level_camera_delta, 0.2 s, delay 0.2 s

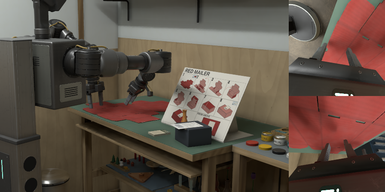R -80 467 2275, -46 81 36, -49 11 -86, 44. L -259 485 2274, 9 100 -1, 65 -6 75, 64. Base. Camera 530, 0 19 98, 100 0 0

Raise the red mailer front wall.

R508540552490548522500 L501526491505520508500 B500500500
